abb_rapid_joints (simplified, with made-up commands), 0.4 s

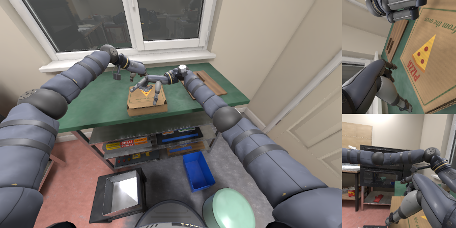R joints 73 -3 -47 36 124 -87 -47, 553 125 126, -58 51 -63, 12 82 56, 71, tips 15 -12 123, 15 104 124, 6 44 74, -10 40 66, -21 39 59. L joints 89 27 -78 47 105 -57 -75, 767 180 91, 47 7 -88, -18 98 -2, 72, tips 15 12 123, 15 -106 124, 6 -44 74, -10 -40 66, -22 -39 60. Torso joints 582. Base. Head 0 46. Camera 131 0 444, 70 0 -72, 0 -100 0
T_ROB_R: MoveAbsJ [73.0,-3.1,-46.8,36.2,123.6,-86.6,-46.9], v10, fine, tool0;
T_ROB_R: g_MoveTo 70.9;
T_ROB_R: Set_thumb [15.5,-12.0,123.1];
T_ROB_R: Set_index [15.3,103.7,124.4];
T_ROB_R: Set_middle [6.5,44.1,74.0];
T_ROB_R: Set_ring [-9.7,40.2,65.9];
T_ROB_R: Set_little [-21.4,39.4,59.1];
T_ROB_L: MoveAbsJ [88.6,26.9,-77.5,47.4,104.9,-57.5,-74.8], v10, fine, tool0;
T_ROB_L: g_MoveTo 72.2;
T_ROB_L: Set_thumb [14.7,12.5,122.7];
T_ROB_L: Set_index [14.7,-105.9,123.5];
T_ROB_L: Set_middle [6.4,-43.6,74.0];
T_ROB_L: Set_ring [-9.9,-40.3,65.9];
T_ROB_L: Set_little [-21.6,-39.0,59.8];
Set_torso [581.6];
Set_base [0.0,0.0,0.0];
Set_head [0.0,45.8];

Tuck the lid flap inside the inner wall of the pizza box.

T_ROB_R: MoveAbsJ [73.0,-3.2,-46.9,36.0,123.5,-86.6,-47.0], v10, fine, tool0;
T_ROB_R: g_MoveTo 71.0;
T_ROB_R: Set_thumb [15.8,-12.0,123.2];
T_ROB_R: Set_index [15.3,105.4,124.2];
T_ROB_R: Set_middle [6.5,44.1,73.9];
T_ROB_R: Set_ring [-9.7,40.2,66.0];
T_ROB_R: Set_little [-20.6,39.5,59.2];
T_ROB_L: MoveAbsJ [87.3,15.9,-75.4,30.5,104.4,-56.5,-83.7], v200, fine, tool0;
T_ROB_L: Set_thumb [14.8,12.5,122.7];
T_ROB_L: Set_index [14.8,-106.1,123.6];
T_ROB_L: Set_middle [6.3,-43.7,74.0];
T_ROB_L: Set_ring [-9.9,-40.4,66.1];
T_ROB_L: Set_little [-21.4,-39.0,59.9];
